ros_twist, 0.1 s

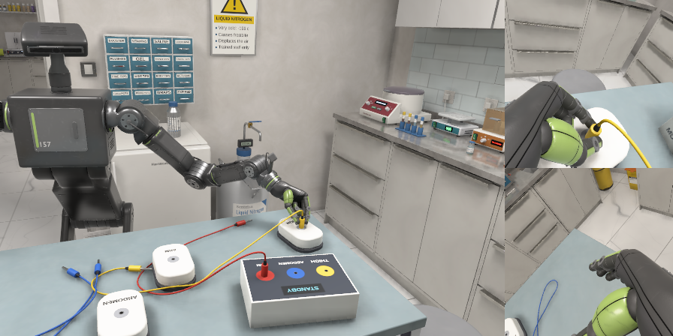R 467 -153 366, 43 69 -58, 66 -68 -32, 96, tips 15 -12 123, 21 106 124, 4 106 125, -13 107 122, -28 104 102. L 382 741 68, 78 6 -63, 13 -99 7, 3, tips 15 -35 124, 17 -61 126, 7 -46 62, -10 -43 55, -22 -42 50. Base. Camera 1372 429 608, -93 15 -35, 15 99 3

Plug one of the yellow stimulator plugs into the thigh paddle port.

right_twist: {linear: {x: 0.000, y: 0.000, z: 0.000}, angular: {x: 0.00, y: 0.00, z: 0.00}}
right_gripper: {position: 0.096}
right_thumb: {thumb_x: 0.000, thumb_y: 0.000, thumb_z: 0.000}
right_index: {index_x: 0.000, index_y: 0.000, index_z: 0.000}
right_middle: {middle_x: 0.000, middle_y: 0.000, middle_z: 0.000}
right_ring: {ring_x: 0.000, ring_y: 0.000, ring_z: 0.000}
right_little: {little_x: 0.000, little_y: 0.000, little_z: 0.000}
left_twist: {linear: {x: 0.000, y: 0.000, z: 0.000}, angular: {x: 0.00, y: 0.00, z: 0.00}}
left_gripper: {position: 0.004}
left_thumb: {thumb_x: -0.006, thumb_y: 0.023, thumb_z: 0.011}
left_index: {index_x: -0.011, index_y: -0.024, index_z: 0.002}
left_middle: {middle_x: 0.000, middle_y: 0.000, middle_z: 0.000}
left_ring: {ring_x: 0.000, ring_y: 0.000, ring_z: 0.000}
left_little: {little_x: 0.000, little_y: 0.000, little_z: 0.000}
cmd_vel: {linear: {x: 0.000, y: 0.000}, angular: {z: 0.00}}
